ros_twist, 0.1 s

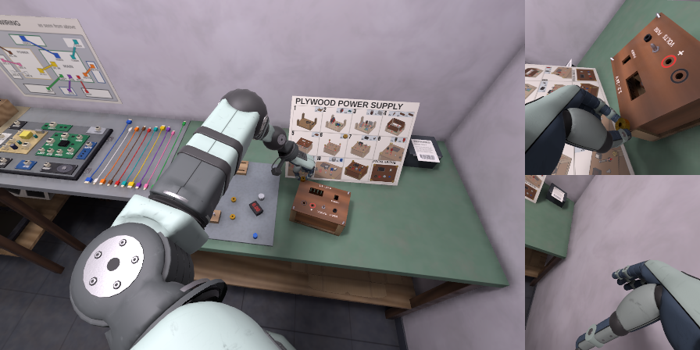R 332 -452 550, 0 0 -100, 100 0 0, 81, tips 13 -10 103, 18 89 104, 3 90 105, -11 90 102. L 576 305 92, 3 -2 -100, -69 73 -4, 5, tips 13 -27 105, 14 -51 106, 6 -38 53, -9 -36 46. Base. Head 43 52. Camera 109 53 764, 45 42 -79, 69 -73 0

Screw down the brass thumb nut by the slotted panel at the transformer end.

right_twist: {linear: {x: 0.000, y: 0.000, z: 0.000}, angular: {x: 0.00, y: 0.00, z: 0.00}}
right_gripper: {position: 0.081}
right_thumb: {thumb_x: 0.000, thumb_y: 0.000, thumb_z: 0.000}
right_index: {index_x: 0.000, index_y: 0.000, index_z: 0.000}
right_middle: {middle_x: 0.000, middle_y: 0.000, middle_z: 0.000}
right_ring: {ring_x: 0.000, ring_y: 0.000, ring_z: 0.000}
left_twist: {linear: {x: 0.006, y: -0.009, z: 0.004}, angular: {x: 0.02, y: -0.01, z: -0.42}}
left_gripper: {position: 0.000}
left_thumb: {thumb_x: 0.000, thumb_y: 0.000, thumb_z: 0.000}
left_index: {index_x: 0.000, index_y: 0.000, index_z: 0.000}
left_middle: {middle_x: 0.000, middle_y: 0.000, middle_z: 0.000}
left_ring: {ring_x: 0.000, ring_y: 0.000, ring_z: 0.000}
cmd_vel: {linear: {x: 0.000, y: 0.000}, angular: {z: 0.00}}
head: {pan: 0.00, tilt: 0.00}
